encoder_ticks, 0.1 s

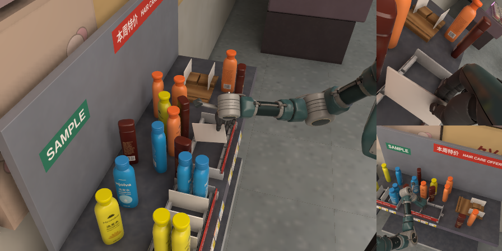R joints 33 9 -46 86 -11 -111 102, 559 -81 119, 9 0 -100, 38 -93 4, 0, tips 17 42 123, 20 55 126, 4 52 125, -12 48 121, -28 50 109. Torso joints 879. Base. Camera 131 808 975, 41 -64 -65, -84 -54 1
2423,2153,1529,3027,1922,787,3213,0,17,42,123,20,55,126,4,52,125,-12,48,121,-28,50,109,879,0,0,2048

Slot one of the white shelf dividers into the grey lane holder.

2411,2179,1494,3060,1900,814,3236,0,16,72,107,19,31,113,5,43,120,-12,47,120,-28,50,109,879,0,0,2048
